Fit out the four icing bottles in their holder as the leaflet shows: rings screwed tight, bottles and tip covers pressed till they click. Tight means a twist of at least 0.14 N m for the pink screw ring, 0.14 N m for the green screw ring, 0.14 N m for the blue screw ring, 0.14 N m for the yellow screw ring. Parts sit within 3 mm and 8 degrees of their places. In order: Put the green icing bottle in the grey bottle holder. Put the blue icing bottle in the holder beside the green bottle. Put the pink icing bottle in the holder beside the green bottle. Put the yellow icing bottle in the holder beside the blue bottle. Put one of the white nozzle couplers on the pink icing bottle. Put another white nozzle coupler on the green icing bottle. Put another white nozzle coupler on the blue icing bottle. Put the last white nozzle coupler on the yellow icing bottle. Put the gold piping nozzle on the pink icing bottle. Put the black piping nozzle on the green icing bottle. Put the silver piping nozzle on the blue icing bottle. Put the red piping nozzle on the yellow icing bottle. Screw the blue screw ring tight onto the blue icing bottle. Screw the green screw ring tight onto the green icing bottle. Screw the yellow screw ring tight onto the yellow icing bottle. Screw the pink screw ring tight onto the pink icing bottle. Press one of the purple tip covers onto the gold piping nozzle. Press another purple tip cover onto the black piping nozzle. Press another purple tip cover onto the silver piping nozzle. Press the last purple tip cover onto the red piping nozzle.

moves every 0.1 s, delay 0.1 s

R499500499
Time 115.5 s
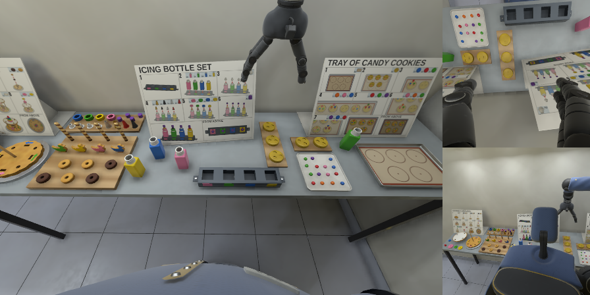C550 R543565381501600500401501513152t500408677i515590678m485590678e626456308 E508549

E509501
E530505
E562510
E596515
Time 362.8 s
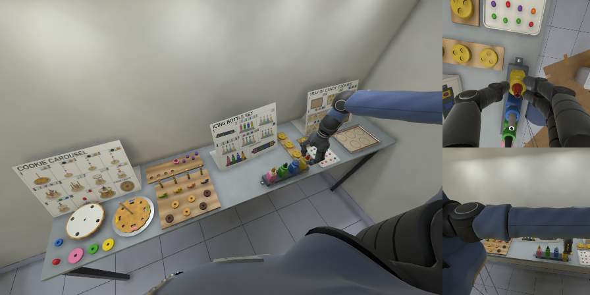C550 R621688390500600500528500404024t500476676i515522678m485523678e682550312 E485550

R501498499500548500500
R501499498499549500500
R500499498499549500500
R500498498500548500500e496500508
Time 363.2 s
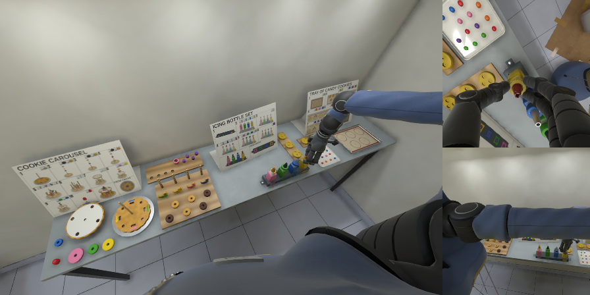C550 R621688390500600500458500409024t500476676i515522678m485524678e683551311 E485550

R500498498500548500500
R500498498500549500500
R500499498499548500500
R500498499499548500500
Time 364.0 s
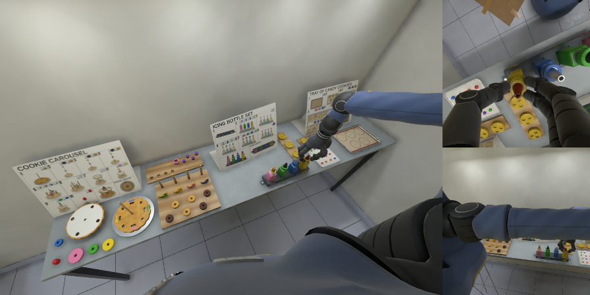C550 R621688389500600500404500529024t500477676i515523678m485524678e683552311 E485550

R499498500500549500500
R500498500500548500500e496501508
R500499500500547500500
R500499500500541500500
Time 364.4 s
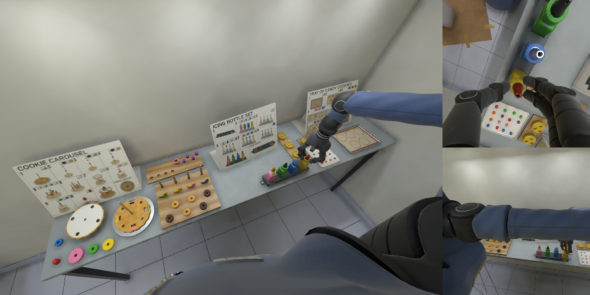C550 R621688389500600499453501588023t500477676i515521677m485525678e683552311 E485550

R502499501501531500500
R503499501501518500500t500514495i500493498m500483495
Rt500515494i500493497m500485496
hold
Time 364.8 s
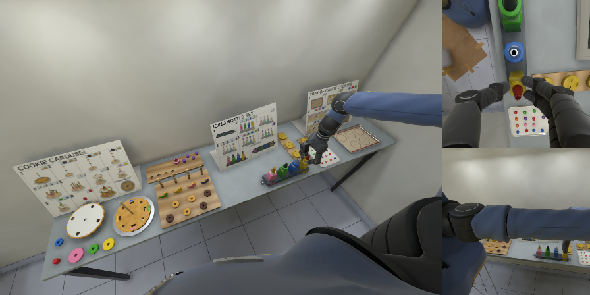C550 R620688389500600500480500598023t500477676i515518677m485526678e683553311 E485550

hold
Rt500511496i500495498m500490497
Rt500503499i500498499m500497499
Rt500499500i500501500m500501500
Rt500498500i500502500m500502500
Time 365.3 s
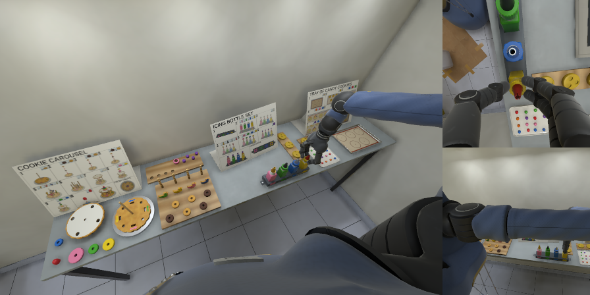C550 R620688389500600500480500598026t500475677i515520677m485526678e683553311 E485550

Rt500497500i500502500m500504500
Rt500496500i500504500m500505500
Rt500495500i500507501m500502500
Ri500508501
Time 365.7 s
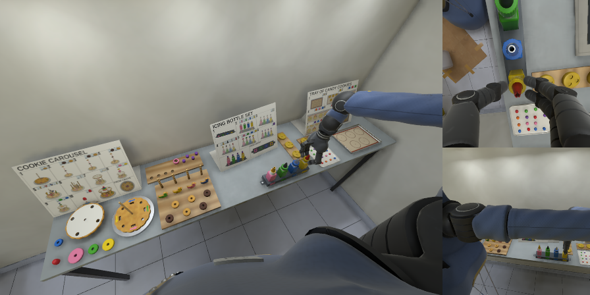C550 R621688389500600500481500598036t500470677i515527678m485530678e683553310 E485550

R500499499t500498500i500507501
Ri500503500
Ri500499500
Ri500499500
Ri500499500
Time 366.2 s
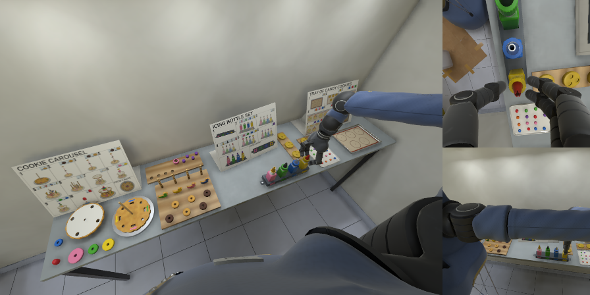C550 R621688389500600500480500598039t500469677i515530678m485530678e683553310 E485550

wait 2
R498490498t500499500i500501500m500501500
R493481497
R476474495500499500500e494493513
R459474492499496500500
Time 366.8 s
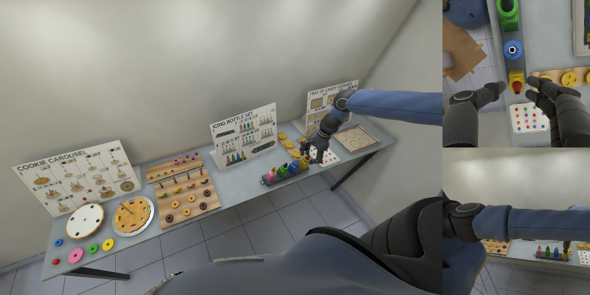C550 R619683389500600500480500598040t500468677i515531678m485530678e683551310 E485550

R445477492499491499500
R437484490500486499500
R435490490500480500500
R434492490499476500500e467499549
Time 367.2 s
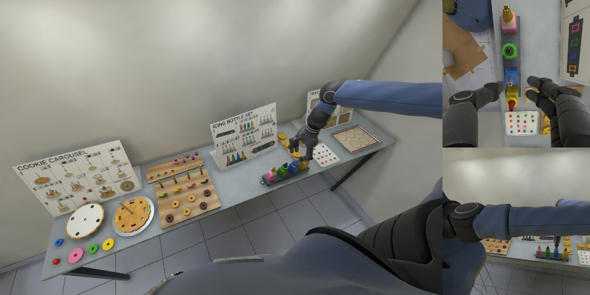C550 R592674385501600501461500592040t500468677i515531678m485531678e676551323 E485550

R435495491499475500500e463498551
R434496491500474500500e458499552
R434498491500473500500e455502551
R435498492500473501500e450501550
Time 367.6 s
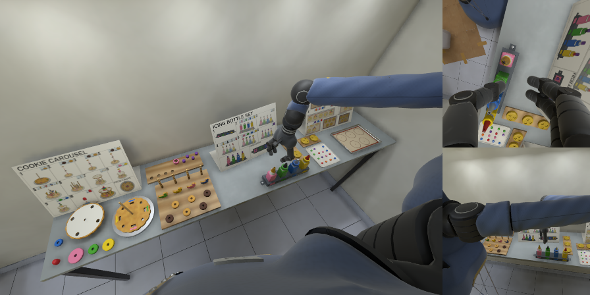C550 R564672381501600501429500570040t500468677i515531678m485531678e660550343 E485550

R434500493499474501500
R433501494500474500500
R435502495500474500500
R434503496500473501500e436502542
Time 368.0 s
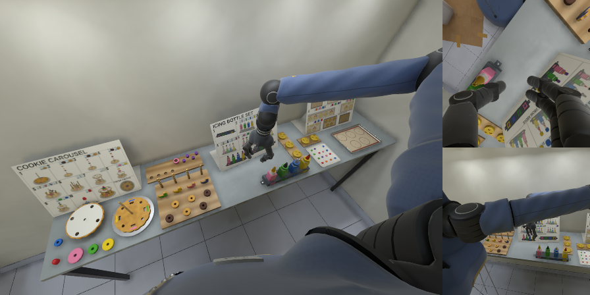C550 R540673379501600500410501543040t500468677i515531678m485531678e638551361 E485550

R434503498500473501500
R434504500500474501500
R436506502500474500500
R436507504500474500500e431505527
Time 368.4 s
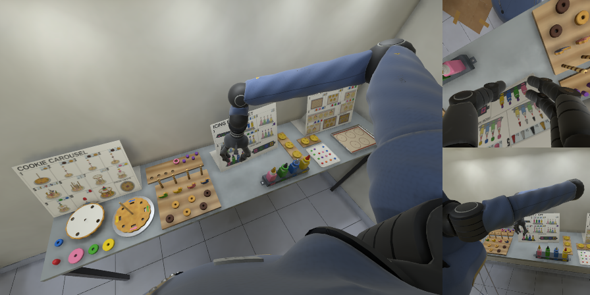C550 R512675378501600500400501505040t500468677i515531678m485531678e611552376 E485550

R435509505500473501500e430503523
R436509507501473501500
R437509510501474501500
R437511512501474501500
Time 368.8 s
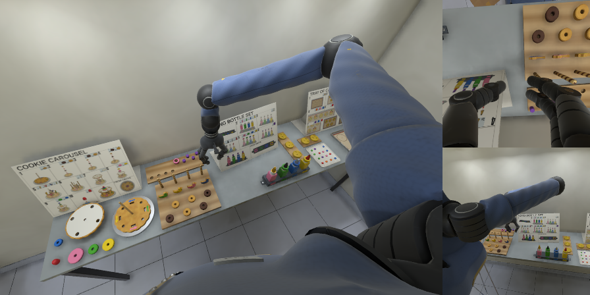C550 R484679381501600500406501465040t500468677i515531678m485531678e583553384 E485550

R439514515500474501500e434508507
R441515517501474501500e433506504
R442517520501476501500e435510500
R444520521501479501500e435513497
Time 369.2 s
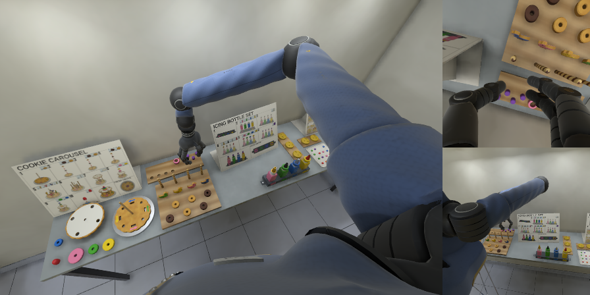C550 R455687389501600499429500430040t500468677i515531678m485531678e556556386 E485550

R448523522501485501500e437516494
R454526521501490501500e444521491
R470524515e461520491
R487521507502499501500
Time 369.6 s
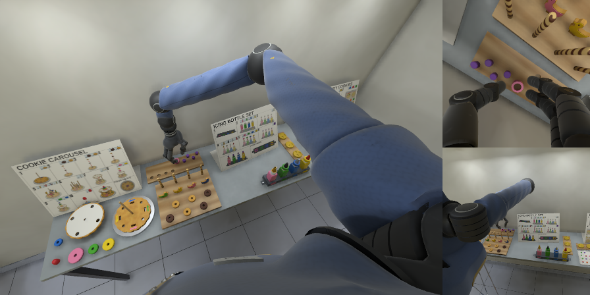C550 R436696396501600499442500419040t500468677i515531678m485531678e534562383 E485550

R499511503
hold
R502500500
R501500499500500501500
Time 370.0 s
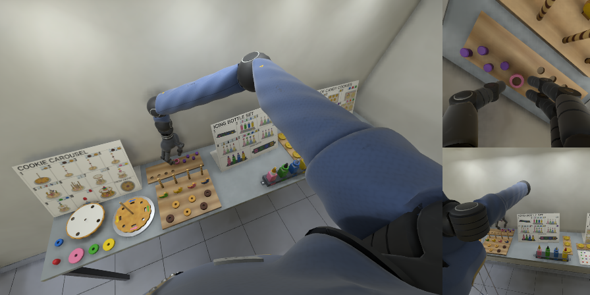C550 R434700397500600500442501419040t500468677i515531678m485531678e532564383 E485550

hold
hold
hold
hold
R503499499
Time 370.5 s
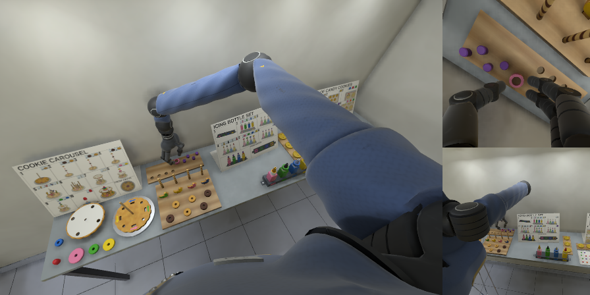C550 R434701397500600500442500419040t500468677i515531678m485531678e533564383 E485550

R504499499
hold
hold
hold
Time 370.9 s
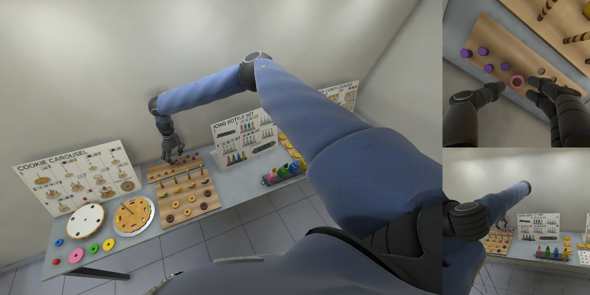C550 R435700397500600500442500419040t500468677i515531678m485531678e534564383 E485550

R501504499
R501508499
R502512499
R502512500
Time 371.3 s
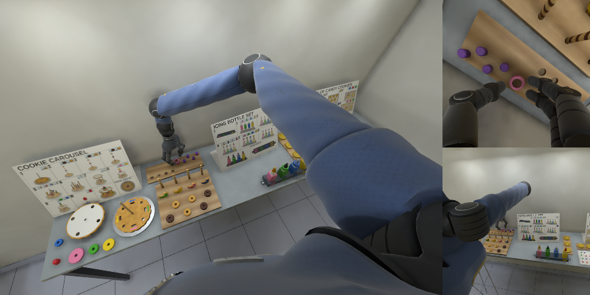C550 R435704397500600500442500419040t500468677i515531678m485531678e533566382 E485550

R502512499
R501510499t500505500i500496500m500495500
Ri500495500m500494500
R501501499t500505500i500495500m500494500
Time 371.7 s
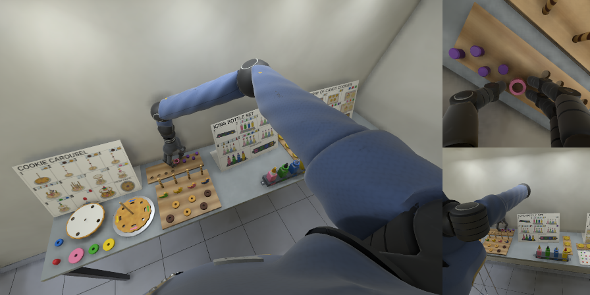C550 R435708398500600500442500419032t500472677i515527678m485527679e532569382 E485550

Rt500505500i500495500m500494500
Rt500505500i500495500m500494500
Rt500500499i500495500m500499500
Rt500499500i500495500m500499499
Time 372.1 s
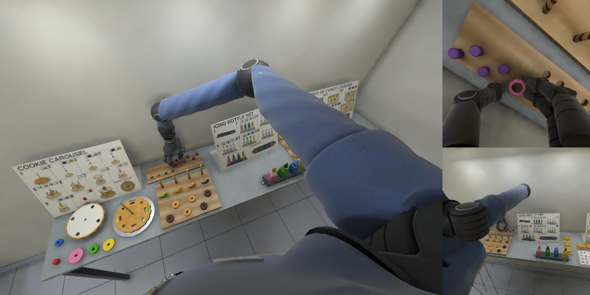C550 R435708397500600500442500419028t500474677i515524678m485524679e533569382 E485550

Rt500504498i500499499m500496498
Rt500509498i500498499m500494498
Rt500508498i500499499m500495499
Rt500507498i500497499
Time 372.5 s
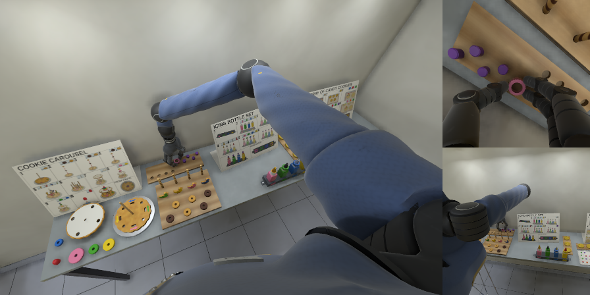C550 R435708397500600500442500419026t500475676i515523678m485524678e533569382 E485550

Ri500496499m500494499
Rt500507498m500493498
hold
hold
R502490499i500495498
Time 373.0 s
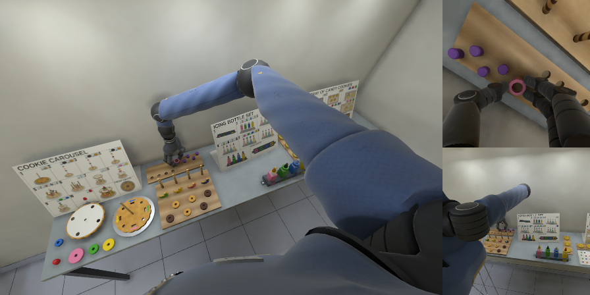C550 R435708397500600500442500419026t500475676i515523678m485524679e533569382 E485550

R505479499500499500500
R516466497500493500500m500493498e513477505
R530459492500486500500t500508498e525467508
R543458490500476500500
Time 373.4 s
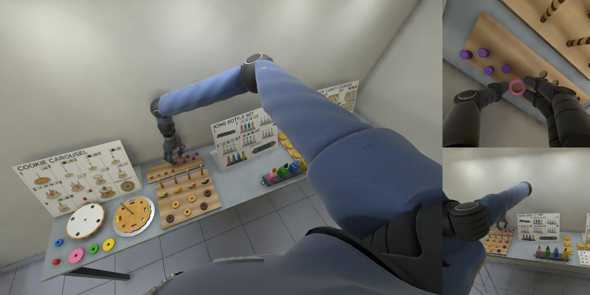C550 R441696396500600501450501413026t500475677i515523678m485524678e541559384 E485550

R552466488499466500500t500509498i500495499m500492498
R557471488499461500500
R560475486499458499500e546467501
R561479485499457499500e543467498
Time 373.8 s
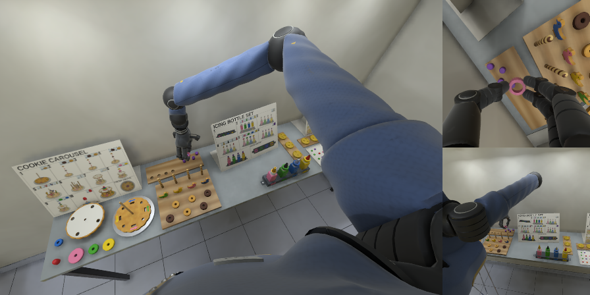C550 R464682391499600501502501400026t500475677i515523678m485524679e562542386 E485550

R561482486499457499500e545469496
R562484486499457500500e547473493
R563486486500457500500e548475491
R563489485500458499500e546480489
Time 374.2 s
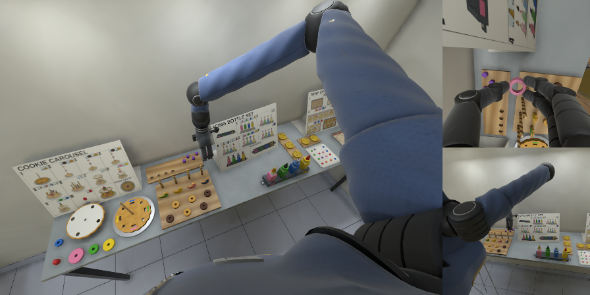C550 R486676387499600501555501416026t500475677i515523678m485524679e584529383 E485550

R563488486499458499500e548479486
R564491485499457499500e548484484
R564491485500457500500e550484481
R562493485500459500500e546487480
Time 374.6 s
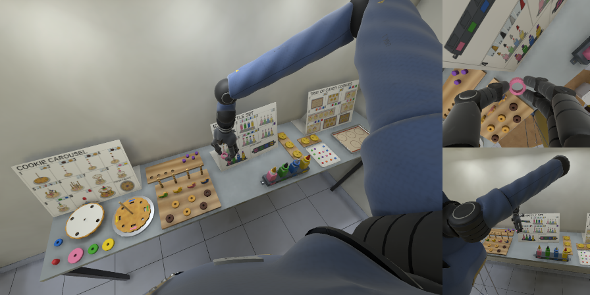C550 R516671380499600501596501472026t500475677i515523678m485524679e607520375 E485550

R561495486499460499500
R559496487499460499500
R557497487500461500500e543495475
R559499486500462500500e544496472
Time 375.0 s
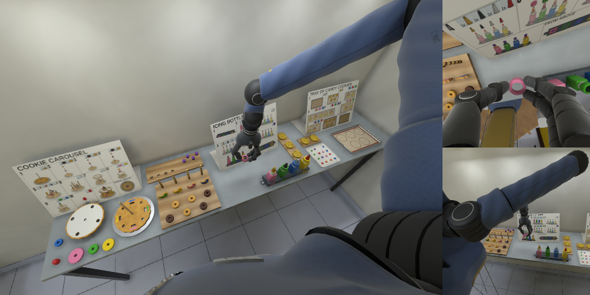C550 R541669375499600500595501530026t500475677i515523678m485524679e629516364 E485550

R561501485500462499500e547500469
R559505486500470499500e544507469
R553509488500480500500e542515469
R538512491500489500500e534523476
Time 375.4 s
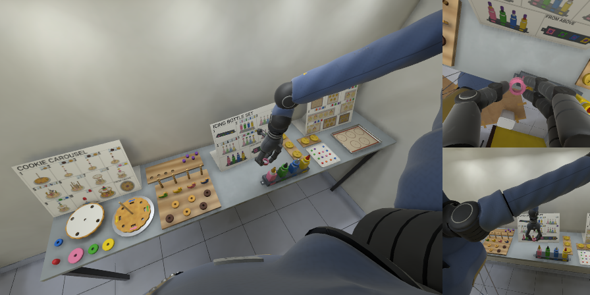C550 R563670371499600500575501566026t500475677i515523678m485524679e651518348 E485550

R521514496500495499500e518527490
R508510499e502519502
hold
hold
